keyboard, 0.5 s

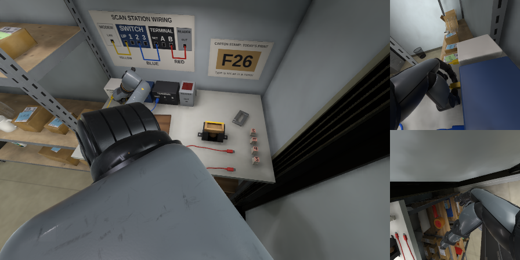R 240 635 -114, -34 26 91, 45 89 -9, 96, tips 17 -13 122, 29 106 123, 6 107 125, -18 107 121. L -405 620 639, -2 95 30, 98 -4 17, 4, tips 15 -31 108, 25 -58 110, 6 -45 63, -14 -43 56. Base. Head 56 56. Camera 655, 0 83 56, 100 0 0

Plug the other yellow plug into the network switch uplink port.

L> z4 thumb 1 0 0 index 0 -5 -1 middle 0 0 6 ring 0 1 5
